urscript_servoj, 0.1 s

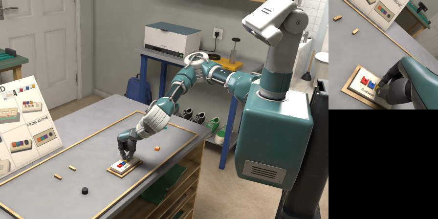R joints 89 41 -111 122 39 -81 107, 496 -94 49, 1 0 -100, 96 -27 1, 0, tips 15 39 125, 16 55 126, 6 44 74, -9 40 66, -21 39 60. Torso joints 658. Base. Camera 90 878 762, 25 -87 -43, -95 -31 8
servoj([1.5465, 0.7208, -1.9340, 2.1216, 0.6847, -1.4133, 1.8736])
rq_move(255)
set_thumb([0.015, 0.039, 0.125])
set_index([0.016, 0.055, 0.126])
set_middle([0.006, 0.044, 0.074])
set_ring([-0.009, 0.040, 0.066])
set_little([-0.021, 0.039, 0.060])
set_torso([0.658])
set_base([0.000, 0.000, 0.0000])

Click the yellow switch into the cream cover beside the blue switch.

servoj([1.5319, 0.7172, -1.9393, 2.1115, 0.6706, -1.4060, 1.8776])
set_thumb([0.016, 0.044, 0.124])
set_index([0.016, 0.051, 0.125])
set_ring([-0.010, 0.040, 0.066])
set_base([0.000, 0.000, 0.0001])
